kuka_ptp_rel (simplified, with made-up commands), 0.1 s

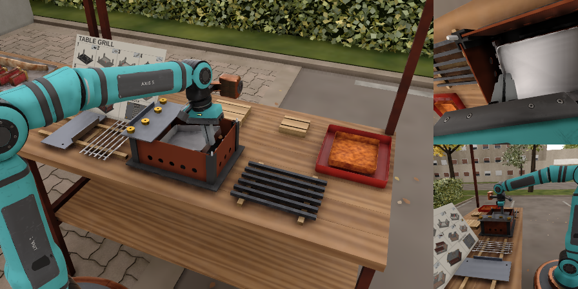R joints 3 -3 107 -12 73 -16, 628 -78 109, 6 -21 -98, -26 94 -21, 3. Base. Camera -106 -711 796, 62 52 -59, 64 -77 0

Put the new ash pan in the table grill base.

PTP_REL {A1 0.26, A2 0.20, A3 0.66, A4 0.95, A5 -0.70, A6 -0.35}
GRIP(0.0)
